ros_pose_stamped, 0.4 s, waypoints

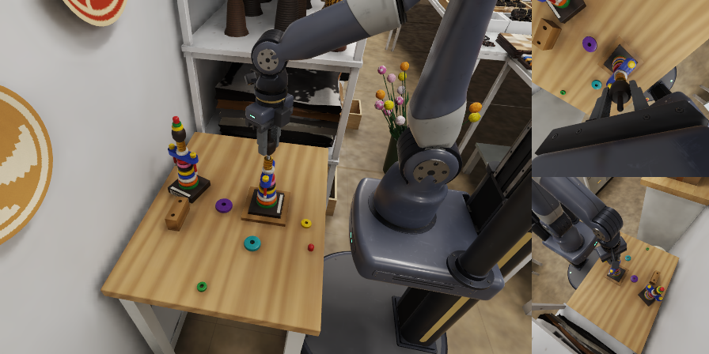R 407 -14 222, 0 0 -100, -50 -87 0, 34. Base. Camera 310 577 677, 12 -72 -68, -98 -19 2
pose: {position: {x: 0.4071, y: -0.0136, z: 0.2220}, orientation: {x: -0.966, y: 0.257, z: 0.001, w: 0.002}}
gripper: {position: 0.0345}
base: {forward: 0.0000, left: 0.0000, turn_left: 0.000}

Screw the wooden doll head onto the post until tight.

pose: {position: {x: 0.4066, y: -0.0138, z: 0.2142}, orientation: {x: -0.966, y: 0.257, z: 0.001, w: 0.002}}
gripper: {position: 0.0254}
base: {forward: -0.0002, left: 0.0000, turn_left: 0.000}
